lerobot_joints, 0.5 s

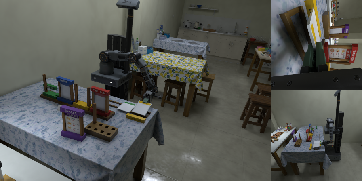R joints -87 74 73 -85 76 55, 269 527 70, 97 1 -25, 25 1 97, 3. Torso joints 553. Base. Camera 1617 1017 839, -83 -36 -42, -43 90 8
{"j1.pos": -87.0, "j2.pos": 74.1, "j3.pos": 72.6, "j4.pos": -84.9, "j5.pos": 76.2, "j6.pos": 55.3, "grip.pos": 3, "t1.pos": 552.9, "forward.pos": 0.0, "left.pos": 0.0, "turn_left.pos": 0.0}

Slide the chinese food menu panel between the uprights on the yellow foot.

{"j1.pos": -83.7, "j2.pos": 48.7, "j3.pos": 89.5, "j4.pos": -75.5, "j5.pos": 65.9, "j6.pos": 43.2, "grip.pos": 0, "t1.pos": 553.0, "forward.pos": 0.0, "left.pos": 0.0, "turn_left.pos": 0.0}
